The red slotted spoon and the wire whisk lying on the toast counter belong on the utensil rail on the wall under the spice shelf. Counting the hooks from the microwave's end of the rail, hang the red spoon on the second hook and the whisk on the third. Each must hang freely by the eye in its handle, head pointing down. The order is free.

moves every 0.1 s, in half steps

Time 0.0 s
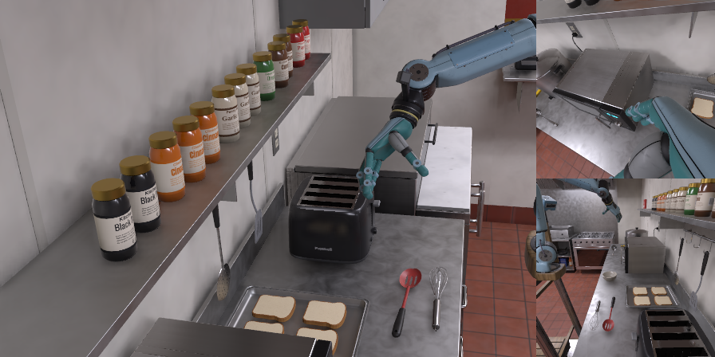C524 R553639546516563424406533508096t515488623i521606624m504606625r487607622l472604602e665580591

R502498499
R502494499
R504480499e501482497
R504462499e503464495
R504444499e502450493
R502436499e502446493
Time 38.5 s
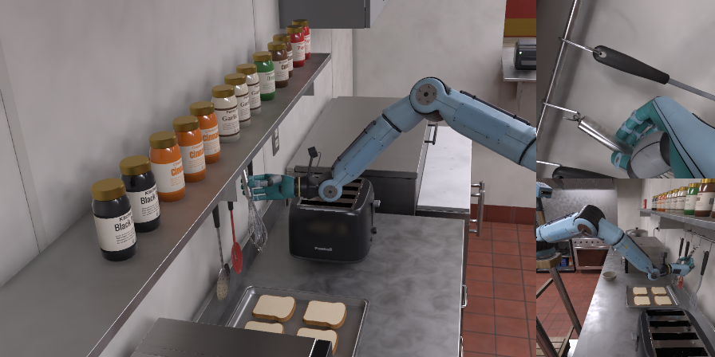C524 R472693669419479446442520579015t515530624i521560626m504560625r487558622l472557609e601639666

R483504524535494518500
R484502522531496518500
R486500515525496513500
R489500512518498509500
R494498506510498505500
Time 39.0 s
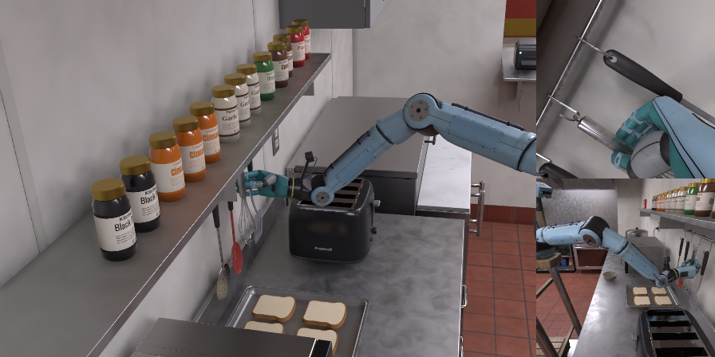C524 R468694674423482439438496579015t515530624i521560626m504560625r487558622l472557609e597649665

hold
Rt498519494m500495498
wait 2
Rt499510497i500495498m500498499r501497499
Rt501500500i500499500m501500500r500499500
Rt500499500i500501500m500501500r500501500l500501500
hold
Rt499500500i500501500m500501500r500502500l500502500
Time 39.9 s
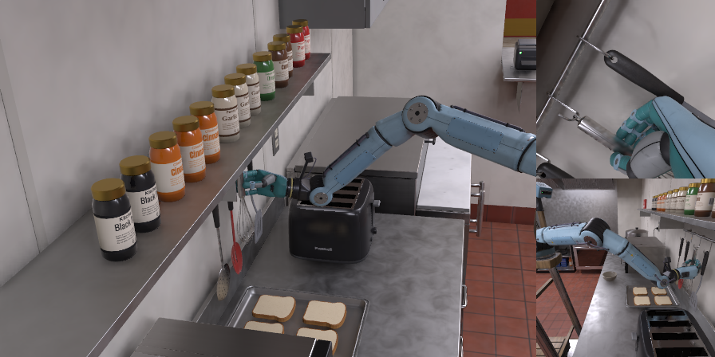C524 R468694674423482438438494578019t516528624i521562626m504561626r487559622l472557609e596650665

Rt499499500i500501500m500502500l500502500
Rt500496500i500505500m500505500r500505500l500506500
Rt500493500i500509500m500510500r500511500l501508500
Rt500492500i500510500m500510500r500512500l500512500
Rt500496500r500509500l500510500
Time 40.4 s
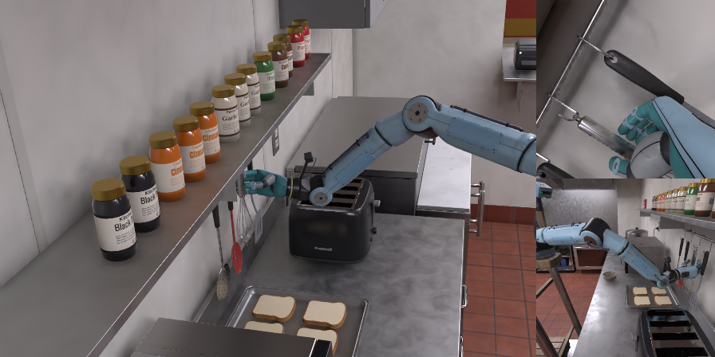C524 R468694674423482438438494578034t515521624i521570626m504570626r487569622l473567609e596650665

Rl500509500
hold
hold
hold
R511496501
R523496505
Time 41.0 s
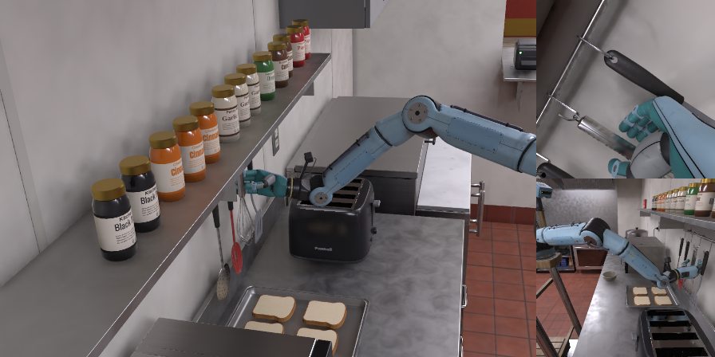C524 R468694674423482438438494578038t515520624i521573626m504573626r487574622l473576609e596650665

R536496508
R542498508501502502500
R545496505501504502500
R546498500500506500500
R554496498500508500500
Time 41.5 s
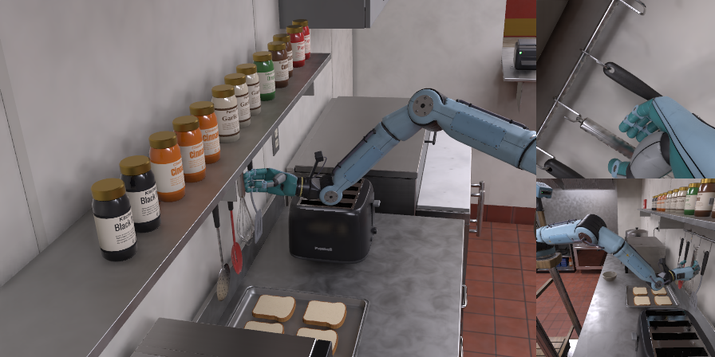C524 R476694676422482440440493580038t515520624i521573626m504573626r487574622l473576609e601645669

R565496494500512500500
R580498487500516500500
R596496484500520500500
R603498480500522500500e544450513
R601496481503524501500e540450508
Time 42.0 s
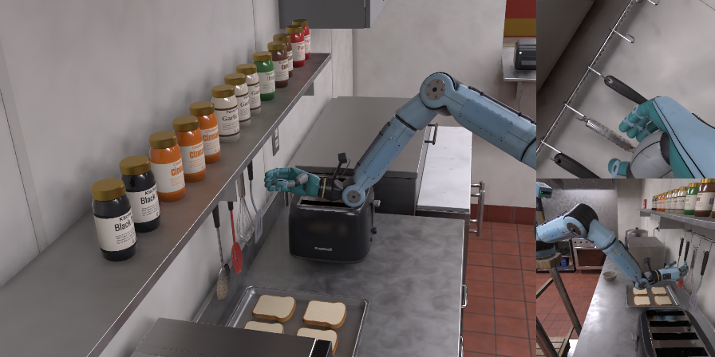C524 R493694674415482450450494587038t515520624i521573626m504573626r487574622l473576609e610635672

R585498484503520501500
R567498485501516502500
R545498490500510500500
hold
hold
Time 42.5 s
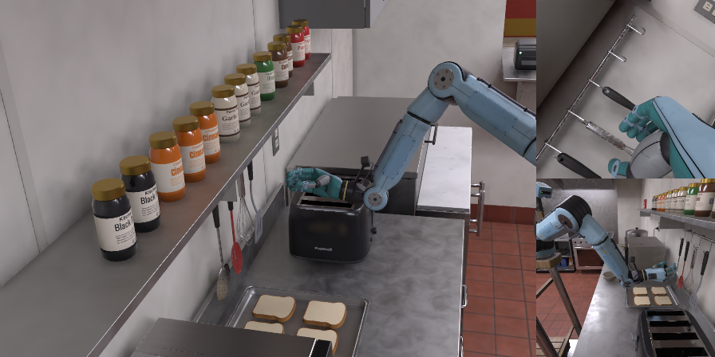C524 R506694673410482460461493592038t515520624i521573626m504573626r487574622l473576609e615630673

hold
hold
hold
hold
hold
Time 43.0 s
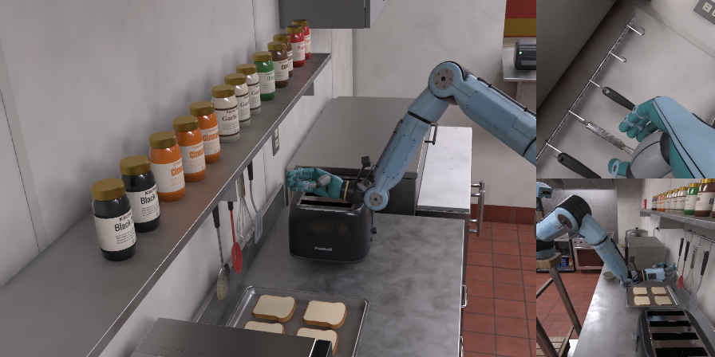C524 R506694673410482460461493592038t515520624i521573626m504573626r487574622l473576609e615630673

hold
hold
hold
hold
hold
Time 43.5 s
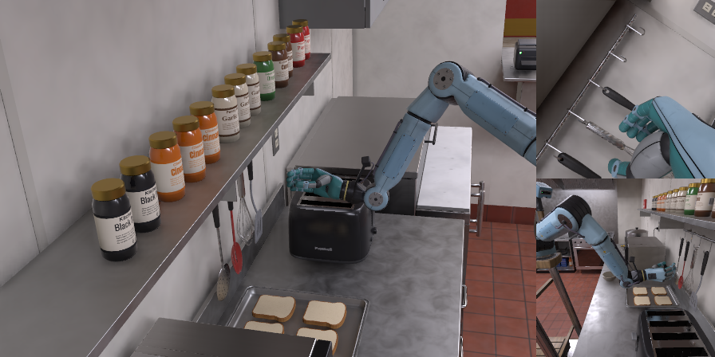C524 R506694673410482460461493592038t515520624i521573626m504573626r487574622l473576609e615630673

done
